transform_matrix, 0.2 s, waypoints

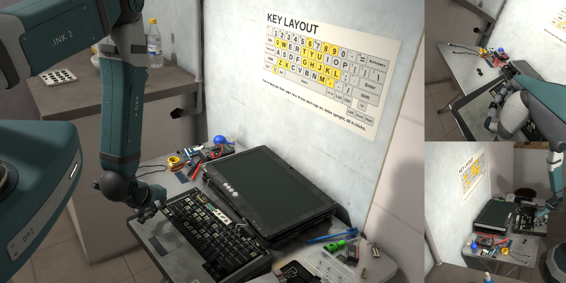R 191 371 52, -11 8 -99, 54 84 1, 6, tips 18 31 106, 18 60 108, 7 44 68. Base. Camera 387 -313 695, -4 86 -51, 100 5 0
matrix: -0.832 0.544 -0.110 0.191 0.538 0.839 0.082 0.371 0.137 0.009 -0.991 0.052; gripper: 0.006; thumb: 0.018 0.031 0.106; index: 0.018 0.060 0.108; middle: 0.007 0.044 0.068
base: 0.000 0.000 0.000

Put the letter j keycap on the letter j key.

matrix: -0.808 0.580 -0.107 0.210 0.574 0.815 0.086 0.367 0.137 0.008 -0.991 0.052; gripper: 0.004; thumb: 0.018 0.033 0.105; index: 0.018 0.058 0.107
